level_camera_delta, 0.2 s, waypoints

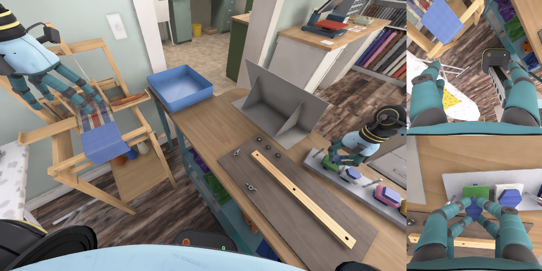R 524 485 274, -1 100 0, 68 0 -74, 7, tips 19 -12 130, 19 11 130, -19 12 130, -19 -11 130. L -325 212 271, 0 100 0, 99 0 -11, 112, tips 19 66 131, 19 -66 131, -19 -66 131, -19 66 131. Base. Camera 575, 0 78 62, 100 0 0

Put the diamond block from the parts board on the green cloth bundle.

R507504500500500499493t500515493i500474486m500475486r500525486 L499500500 B500500500
